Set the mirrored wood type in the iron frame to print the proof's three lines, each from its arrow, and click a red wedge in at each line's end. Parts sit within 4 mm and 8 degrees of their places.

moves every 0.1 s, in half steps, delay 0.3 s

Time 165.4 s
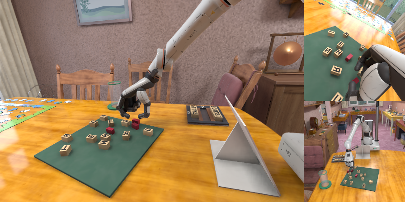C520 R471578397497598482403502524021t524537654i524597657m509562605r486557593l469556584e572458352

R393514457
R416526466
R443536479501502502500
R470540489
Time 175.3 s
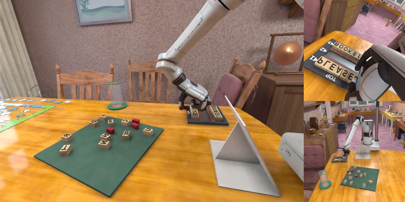C520 R547580425500598520600501494024t524535654i523598657m509561602r486557588l469557580e576456355

R373486507496412499500m500500501r500500503
R372484505496410499500r500500503
R370484503498410500500
R373486499498412500500
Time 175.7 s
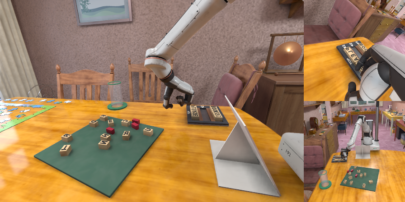C520 R522576426492599513586500551024t524535654i524598656m509562605r486557592l470555584e572456348

R372486493499414498500
R371488488500414500500
R373490481500416500500
R383492475500420500500
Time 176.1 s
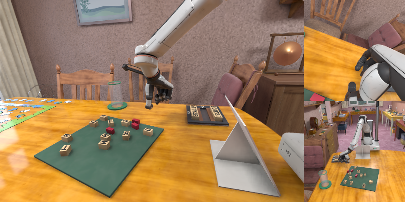C520 R494573426490599503536501593024t524535654i524598656m509562605r486557594l470555585e569457346

R388492468502426500500
R400494464502434500500
R411496461501442502500
R419498459501448502500
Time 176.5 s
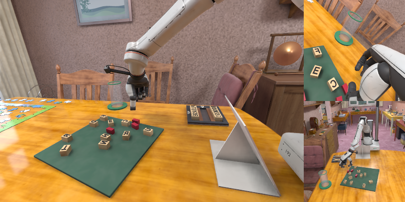C520 R468572420494600498477501597024t524535654i524598656m509562605r486557594l470555585e565460346

R426498456501450502500
R432496455501454502500
R437498454500458500500
R439498453500460500500
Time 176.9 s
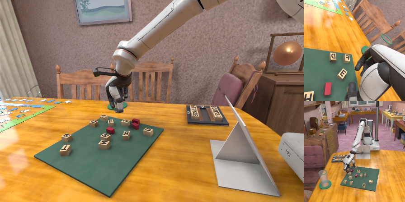C520 R448572409498600497437500577024t524535654i524598656m509562605r486557594l470555585e560465346

R440500449500458502500
R439498447501458502500
R439502445501458502500
R440508441501458502500
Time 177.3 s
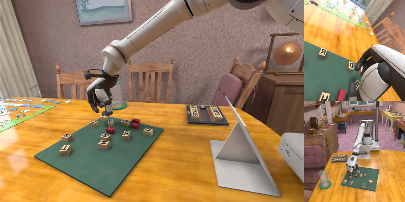C520 R435572399500600498416501554024t524535654i524598656m509562605r486557594l470555585e555472346

R447516446500464502500
R457520457500472502500
R474520471500482502500
R487516485499490504500
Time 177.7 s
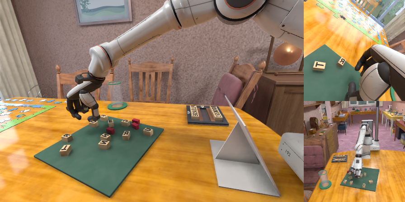C520 R424574388501600500405501530024t524535654i524598656m509562605r486557594l470555585e548481345

R497508495
R502502500498500501500
hold
hold
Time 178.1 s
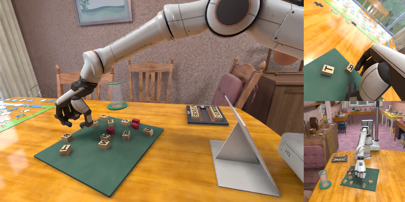C520 R419577384500600501402500521024t524535654i524598656m509562605r486557594l470555585e546486345

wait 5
Rt500500502i500502503m500500501
Rt500492511i500512513m499501516
Rt500478521i503530521m498515545
Rt499461519i504542516m499555565
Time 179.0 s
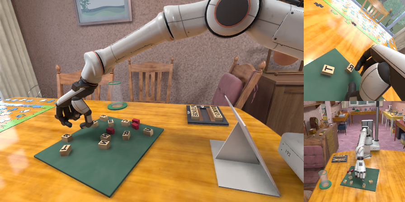C520 R420577384500600500402500521024t524535655i524599657m509562605r486557594l470555585e546486345

Rt499463509i507534505m501582551
Rt498473500i508516499m502569523
Rt498488498i506505499m502530502
Rm501510500
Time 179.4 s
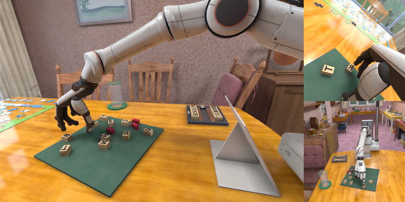C520 R420577384500600500402500521124t523492677i529646678m508629678r486557594l470555585e546486345

Rm500504500
Rt502506501
hold
Rt504526505
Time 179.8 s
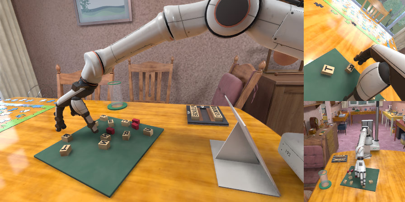C520 R420577384500600500402500521136t521485675i534649677m509648678r486557594l470555585e546486345

Rt502523504
Rt502528502
Rt503529500
Rt503528498
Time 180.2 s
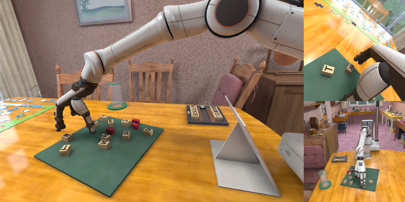C520 R420577384500600500402500521121t525507680i534649677m509649678r486557594l470555585e546486345

Rt504528496
Rt504527494
Rt504526492
Rt503526490
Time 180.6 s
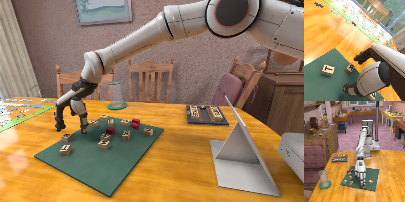C520 R420577384500600500402500521086t528541678i534649677m509649678r486557594l470555585e546486345

Rt503525488
Rt503523486
Rt503522485
R497504495t503520483
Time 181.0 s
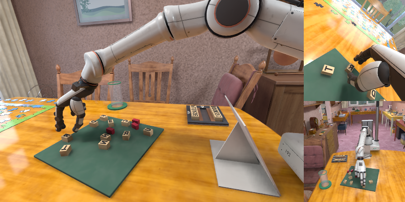C520 R420577384500600500402500521052t533575667i534649677m509649678r486557594l470555585e546486345

R492512490t503519482
R493526488500498500500t503517480
R496534493t503515480
R500534498t502510486
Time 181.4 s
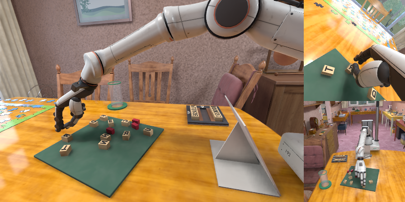C520 R418580383500600500402500521022t537605643i534649677m509649678r486557594l470555585e545488345

R502526499
R506510499500500500500t501505495
R511500498500500498500t501504496
R517492498499500494500
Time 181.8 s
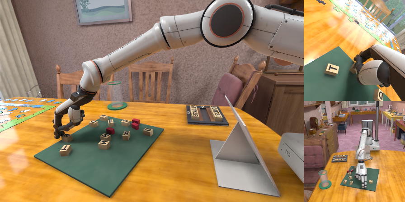C520 R418586382500600500402500520014t539614631i534650676m509649678r486557594l470555585e544491345

R524490493498500489500t501504496
R532488493498500489500
R539490491497500493500
R545494490499500496500
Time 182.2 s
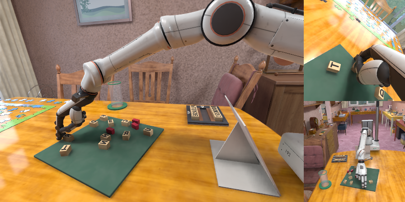C520 R421586382505600499402505520014t539615632i534651676m509649678r486557594l470555585e544490345

R550496489
R554496490
R554498490
R552498488
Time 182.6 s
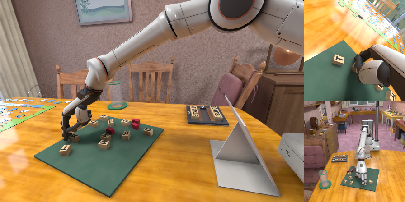C520 R430585380508600499402508520013t539615632i534651676m509649678r486557594l470555585e549480344

R550498487499500498500
R550498489
R545498490
R539498493
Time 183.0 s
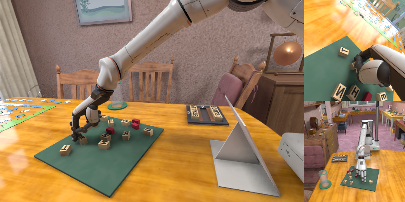C520 R441584377508600499402508520013t539615632i534651676m509649678r486557594l470555585e555470342

R532498493
R524498495
R515498497
R504492499
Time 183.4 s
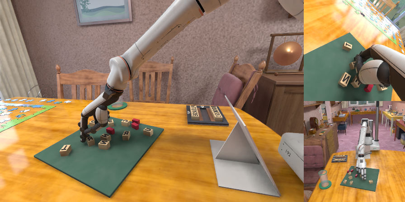C520 R450584375508600498402508520013t539615632i534651676m509649678r486557594l470555585e559464341

R498484501
R499468506
R506456512
R510458527
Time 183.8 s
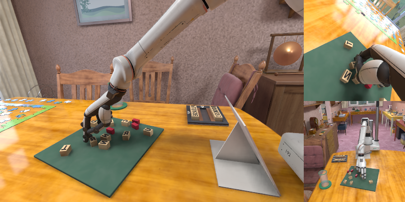C520 R451582375509600498402509520013t539615632i534651676m509649678r486557594l470555585e560462341

R513470540
R513486540
R511492531
R509498516
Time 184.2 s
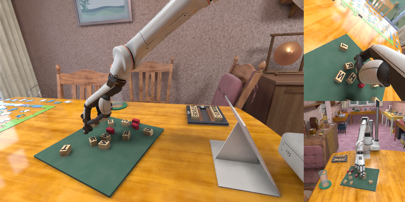C520 R452575381509600498402509520013t539615632i534651676m509649678r486557594l470555585e563460342

hold
hold
hold
Rt499496506i498498501m500493500
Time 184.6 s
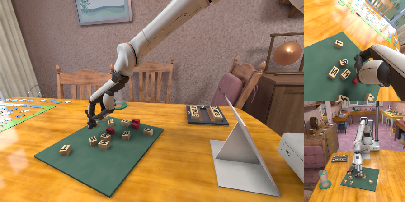C520 R454575385509600498402509520013t539615632i534651676m509649678r486557594l470555585e564460344

Rt496474528i496498500m498459494
Rt488419547i491498499m498425465
Rt485390536i490501498m500429440
Rt489411515i493504498m503461439
Rt494448497m502488464
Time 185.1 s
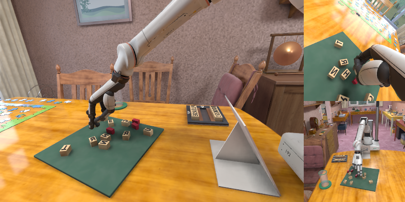C520 R454575385509600498402509520030t531563674i527644678m506585656r486557594l470555585e564460344

Rt497475495m501498488
Rm500499497
hold
R500496498t500507501i500495501m500500499
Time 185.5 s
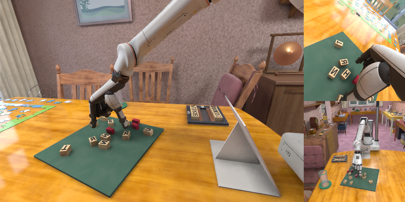C520 R454575385509600498402509520092t522490677i522645677m509562607r486557594l470555585e564460344

R499490498500504502500t500514501i500490500
R497484497500510502500t500515501i500490500
R491482496497516503500t499511500i499493499
R485484492495520503500t499512500i499492500
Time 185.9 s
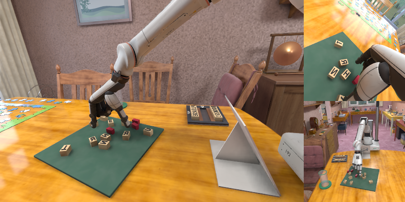C520 R453574385508600498403508523081t522496677i522635679m509562606r486557594l470555585e564460343

R483488492495524503500t500512500i500489500
R483492492497526505500t500511500i500490500
R485494492497526505500t500510500i500490500
R485496492497524505500t500509498i500489497
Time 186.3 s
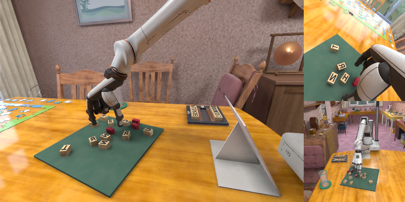C520 R450571383506600494407508535063t521509677i521626679m509562606r486557594l470555585e564459342

R485500492499522506500t500509493i500489492
R487502493499522504500t501509485i501489483
R488502491499522504500t501507485i502489482
R488502491499522506500t500503492i502490488
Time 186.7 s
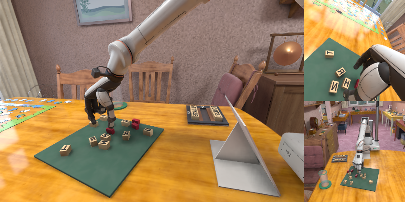C520 R446571382500600490415505552043t521522674i521610675m509562606r486557594l470555585e563460340

R487504493499522506500t501506492i501497495
R487506493499522504500t501506494i500498499
R488508491499520504500t501504495
R487508493499522506500
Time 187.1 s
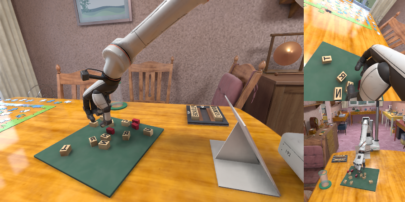C520 R443572380495599489425503566028t522530660i524598657m509562606r486557594l470555585e561460337

R487508493499522506500t500501500i500499500
R488510491499520506500
R489514493501518504500t501502500
R495516497501512502500
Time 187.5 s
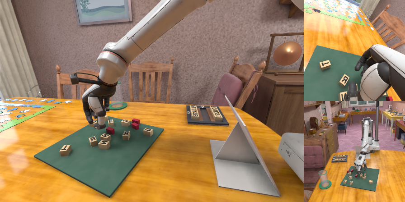C520 R439574379489599489436502577024t523534655i524597657m509562606r486557594l470555585e558462335

R499514498500506502500
R500516498
R502530499
R502538500
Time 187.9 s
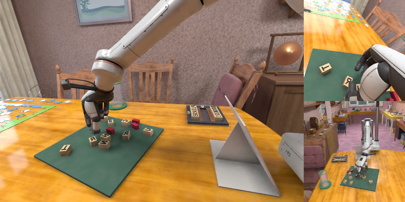C520 R437577378486599490444500583022t524536655i524597657m509562606r486557594l470555585e556465334

R502534500
R502522500
hold
hold
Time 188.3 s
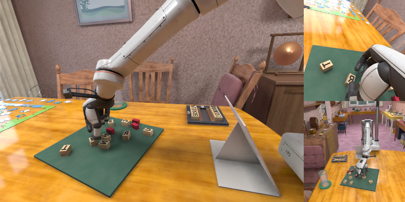C520 R437585377486599490444501583022t524536655i524597657m509562606r486557594l470555585e554468335

hold
hold
R502504500500502500500
R502508499
R502510499
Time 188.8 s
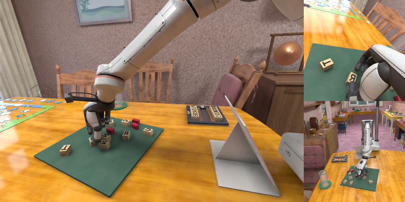C520 R437586377486599490444500583022t524536655i524597657m509562606r486557594l470555585e553468335

R502508500
R502504500
hold
hold
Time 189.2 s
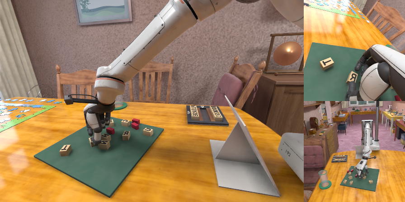C520 R437588377486599490444501583022t524536655i524597657m509562606r486557594l470555585e552469335

R502498500500502500500t500504500i500495500
hold
Rt500504500i501495500
Ri501495500
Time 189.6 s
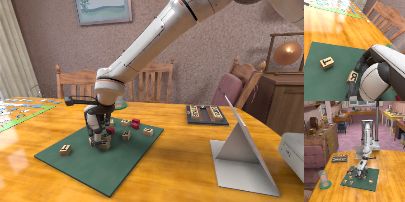C520 R437588377486599490445501583020t524537655i524596657m509562606r486557594l470555585e552470335

Rt500499500
R502496499t500503498i500495497m500500498r500500498l500500499
R502486499t501510496i501491495m500499495r500500496l500500496
R502472500t501516494i502487493r500500496l501500496
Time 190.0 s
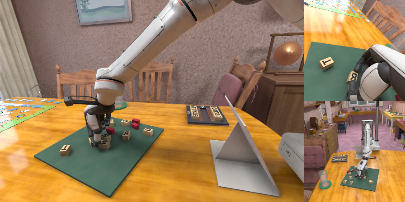C520 R437588377486599490445501584016t524539655i525591657m509562606r486557594l470555585e552470335

R505454505500498500500t502515494m500500495r500500496l501501496
R511442513500496500500t502517494i503485494m500500495r500500496l501501496
R530444530498494500500r500500496
R550456549499490498500m500500496r500501496l500501497
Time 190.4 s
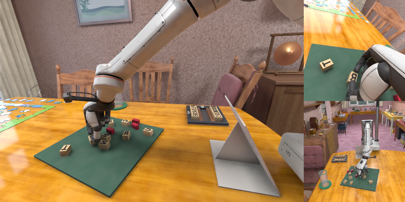C520 R437583378486599490445500583015t524539655i525590656m509561600r486557589l470556580e554467335

R566472569498488500500m500500496r499501496l500501497
R578484580498486500500
R586494580498488500500t501515494i502486494m500501496r499501496l500501497
R583496575498490500500t501514494
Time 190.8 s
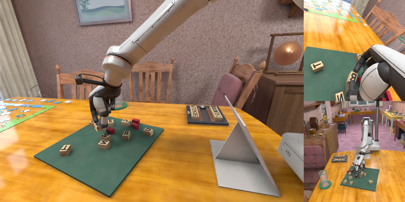C520 R447573387487599489439501579015t524540655i525590657m509561595r486558584l470557576e563459338

R583498567498492500500i501487494m500501497r500502498l500501498
R588500564497496497500m500502498r500502499l500501499
R597500562t501513494i502488494r500502499
R603496561r499502499
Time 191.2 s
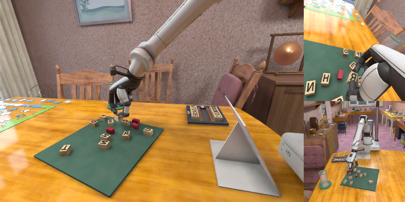C520 R464573404488598487433502574016t524539655i525590657m509562590r486559580l469558573e572454345

R613496559499500498500i502488495
R620498559497502497500
R623498555
R625498552
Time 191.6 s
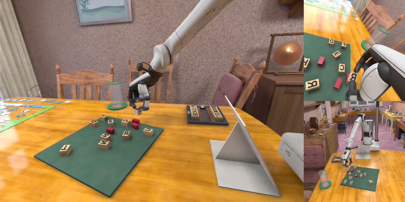C520 R487573417489598485433504574016t524539655i525590657m509564589r485561580l469559572e583450350

R623498547499496498500
R625500546497490497500
R623502545497482497500
R623502545499476498500
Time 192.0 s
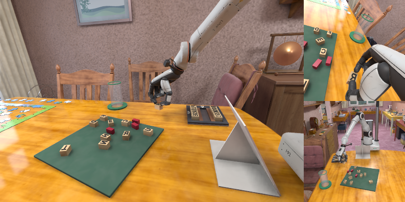C520 R513572429490598484433505574016t524540655i524590657m509564589r485561580l469559572e594446353

R626502548499468498500
R626502550497460497500
R628504550497450495500
R623510547497446495500
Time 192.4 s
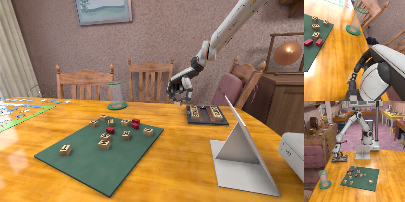C520 R540573440493598482422506562016t524540655i524590657m509564589r485561580l469559572e604446359

R602520538497452497500
R581534531497460497500
R551544518499474498500
R525546508499486498500
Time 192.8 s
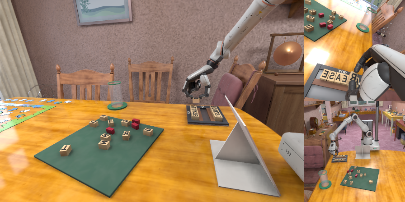C520 R565575450501598480405508530016t524540655i524590657m509564589r485561580l469559572e612454372

R508536500
R502524499
R500510498
hold
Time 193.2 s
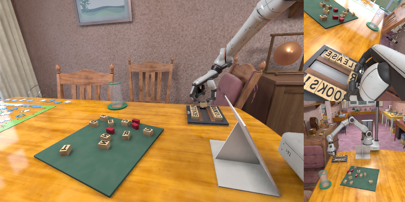C520 R573584453505598479402508517016t524540655i524590657m509564589r485561580l469559572e614462380

hold
hold
hold
hold
R499500498
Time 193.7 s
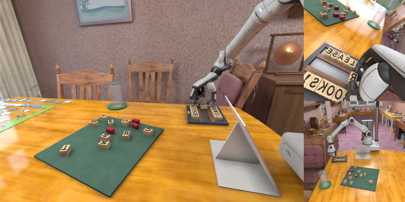C520 R573586453505598479402509517016t524540655i524590657m509564589r485561580l469559572e614463381

hold
R499498498
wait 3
R502502500498500500500
R501508502496502501500
R500508502
